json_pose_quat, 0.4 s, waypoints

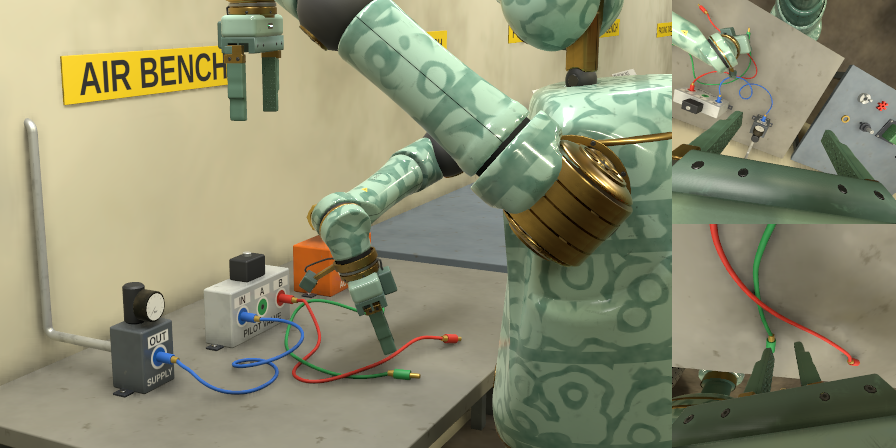R 349 -210 914, -32 -11 -94, 31 -95 1, 29. L 482 -4 1304, 0 0 -100, 0 100 0, 110. Base. Camera 7 1237 1434, 27 -94 -22, -96 -28 -1
{"right": {"position": [0.349, -0.210, 0.914], "rotation": [0.032, 0.972, 0.155, -0.171], "gripper": 0.029}, "left": {"position": [0.482, -0.004, 1.304], "rotation": [0.001, 0.000, 1.000, 0.001], "gripper": 0.110}, "base": [0.000, 0.000, 0.000]}

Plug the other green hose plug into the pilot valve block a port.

{"right": {"position": [0.332, -0.195, 0.897], "rotation": [0.002, 0.985, 0.006, -0.175]}, "left": {"position": [0.482, -0.003, 1.304]}}
